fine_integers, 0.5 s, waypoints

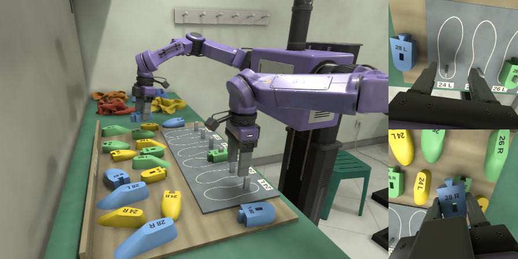R 591 -192 934, 17 5 -98, 36 -93 2, 48. L 391 242 915, 1 -1 -100, -9 -100 1, 62. Base. Camera 683 731 1249, -30 -87 -38, -95 32 1
59083,-19190,93391,-30574,-5763,-2791,4769,39066,24196,91530,31272,-1376,99,6163,0,0,0

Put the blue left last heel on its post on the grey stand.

41810,-18329,92004,-31214,-1305,-2563,3770,39495,36038,88693,31360,-2276,-30,6163,-3,0,-1
